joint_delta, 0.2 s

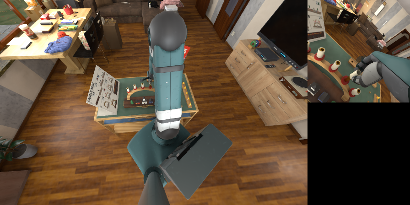R joints 30 20 135 -13 1, 458 -213 1052, 2 0 -100, 86 -52 2, 12, tips 15 34 124, 24 62 125, 7 61 125. Torso joints 775. Base. Camera -9 131 1709, 38 -31 -87, -63 -77 0

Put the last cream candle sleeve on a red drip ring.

R500509503485502488t500509497i499495499m500495498 B500500500
